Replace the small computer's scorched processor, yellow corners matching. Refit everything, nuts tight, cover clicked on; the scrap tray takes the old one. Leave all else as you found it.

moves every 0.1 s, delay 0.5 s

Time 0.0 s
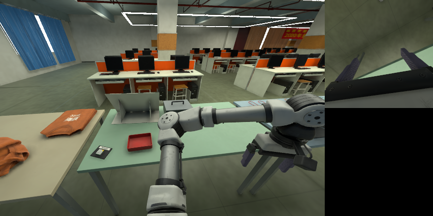C531 R588594305499600499401500516110e510570333

hold
R500497500
R500491500e500491500
R500483500e500482500
R500476500e500476500
R500472500e501474500
R500473500e501475500
R500475500e500476500
R500480500e499478500
R500486500e499483501
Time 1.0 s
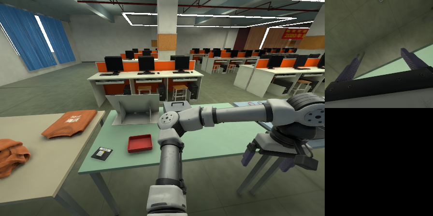C531 R588593305499600499401500516110e510571333

hold
R500499500
hold
hold
hold
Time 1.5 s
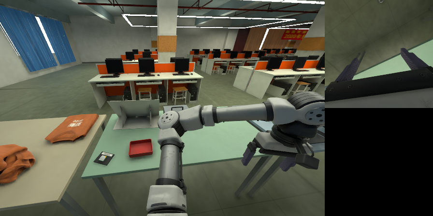C531 R588593305499600499401500516110e510570333

hold
B502498502
B504494505
B507489508
B510486511
B513482514
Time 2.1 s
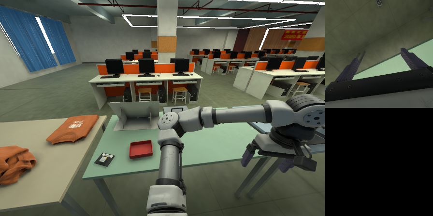C531 R588594305499600499401500516110e510570333

B515479517
B518475519
B520472522
B523469525
B525466527
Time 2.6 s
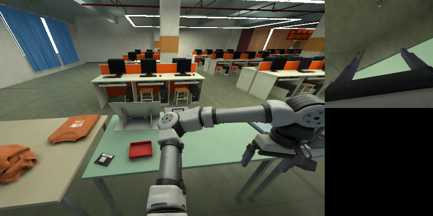C531 R588594305499600500401500516110e509570333

B527464529
B528461531
B529460532
B531458533
B532457535
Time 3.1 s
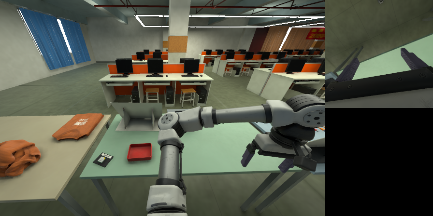C531 R588594305500600499401500516110e509570332

B533455536
B534454536
B534454537
B534454537
B534455537
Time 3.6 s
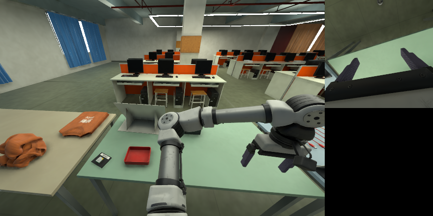C531 R588594305500600499401500516110e509570332

B533455536
B533456535
B532457534
B531459533
B529460532
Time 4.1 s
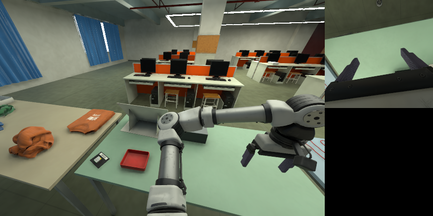C531 R588594305500600499401500516110e509570332

B527462530
B525465528
B523468526
B521471523
B519474521
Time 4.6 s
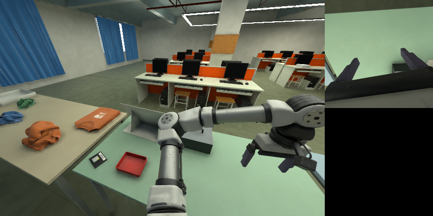C531 R588594305499600499401500516110e509570332

B517477518
B514480516
B511484513
B509488510
B506492506
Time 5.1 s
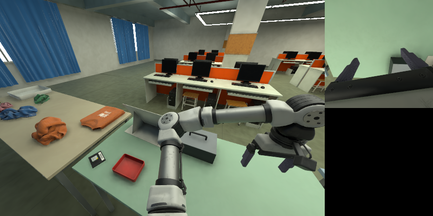C531 R588594305499600499401500516110e509570332

B503495503
hold
hold
hold
hold
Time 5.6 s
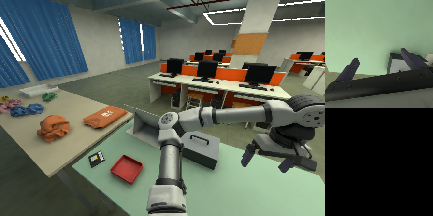C531 R588594305499600499401500516110e510570333

hold
R500500500500500500460
R499501504500498500460e495497500
R497503509500495500460e489491499
R494505517500490500460e479484498
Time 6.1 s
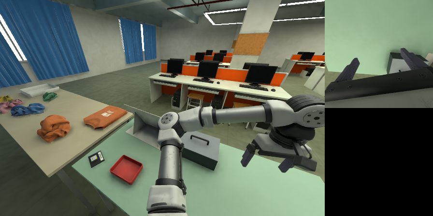C531 R588594305499600499401500516110e510570333

R491507524500486500460e471475495
R488510535500482500466e465470492
R485513542500480499500e467481493
R483515547500479499500e472498497
R483516549500478500500
R483516550500478500500
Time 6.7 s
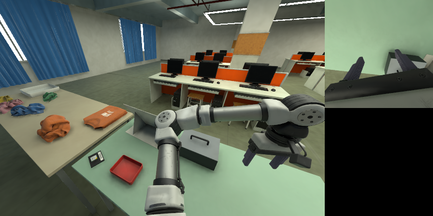C531 R586595308499600499400499509074e505567333

R483516550501478500500
R482516549501479500500
R482516549501479500500
R482517549501479500500
R483517549501478500500
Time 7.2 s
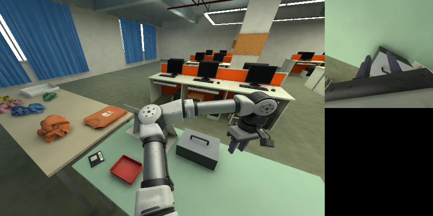C531 R579602329500600499403499474040e491561330

R483516547501478500500
R484515544501479500500
R487514538501481500500
R491511530500484500500
R494508519500488500500
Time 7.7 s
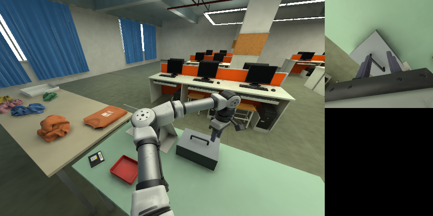C531 R570611355500600499420499440040e484565330

R496505511501492500500
R498503505
R499501502
hold
R500500500
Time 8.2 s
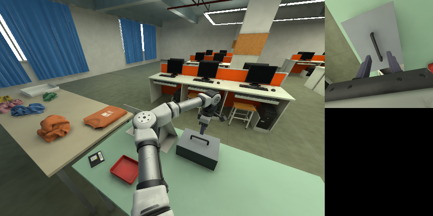C531 R563618376500600499447499415040e485568331

R500501500
R501506499
R502512497
R502521497
R502529497
R502534498500501499500
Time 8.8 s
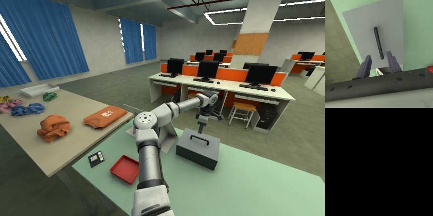C531 R561620379500600500453500412040e485569331

R501535499
R500531500500500500500
R500525499500500500460
R501515500
R500508500500500500500
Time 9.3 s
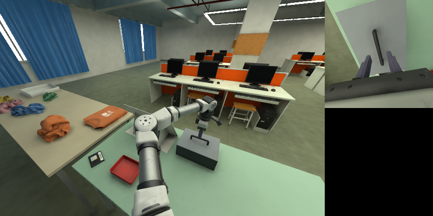C531 R562630378500600500453500412040e485573332

hold
hold
hold
hold
hold
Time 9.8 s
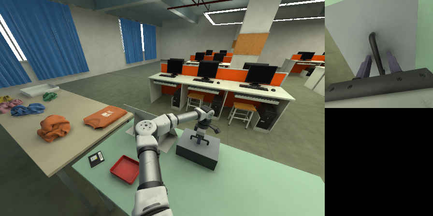C531 R563642377500600500452500412040e484580332

hold
R500497500
R500493500
R501487498
R502480495
R505481487
R509484479
R514486470
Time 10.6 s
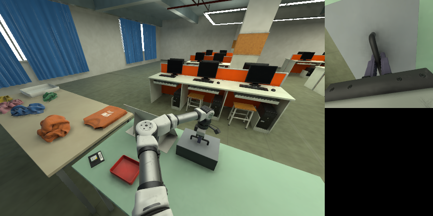C531 R563643377500600500452500412011e484580332

R517488463
R520491457e505499501
R522493453e506498501
R523495450
R523497450
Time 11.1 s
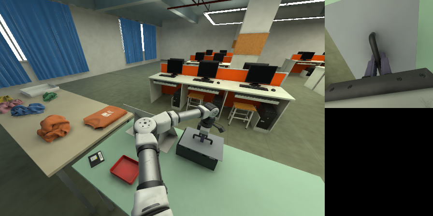C531 R565635371500600500452500412011e484576332

R524499450
R524500450
R523502450
R523504450
R523506450
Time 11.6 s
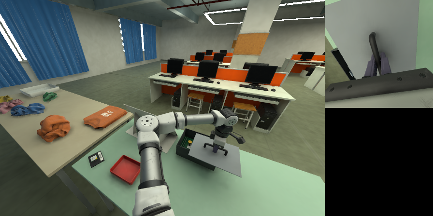C531 R576631348500600500452500412011e486573332

R523507450
R522509451
R522511451499500499500
R522513452
R522516453e538510496
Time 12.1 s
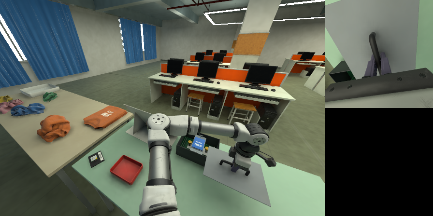C531 R588633322500600500452500412011e497572333

R521521454500500500500e540512494
R521525456e540514492
R518529462e536518491
R515531469e529518492
R510533478
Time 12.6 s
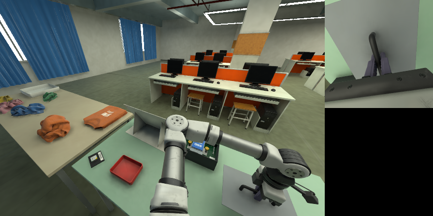C531 R598638299500600500453500412011e514573333

R506531485
R503527493
R501521498
R500514500
R500509500
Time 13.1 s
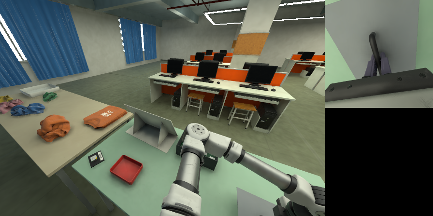C531 R608654277500600500453500412011e534582329

hold
R500503500
hold
hold
R500502500500500500527
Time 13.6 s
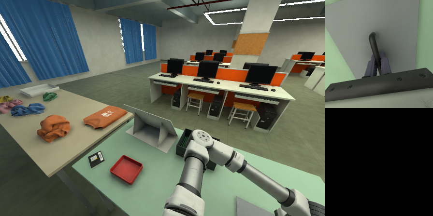C531 R610666275500600500453500412011e538589327

R500500500
hold
hold
hold
hold
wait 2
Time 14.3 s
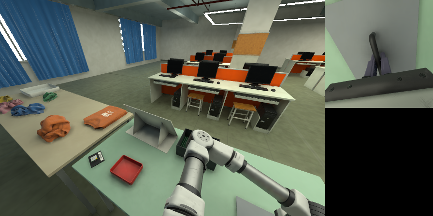C531 R610666275500600500453500412011e539589327

R500495500
R500489500
R500479500
R500471500500500500540
R498468505500498500540
R495470512500496500540
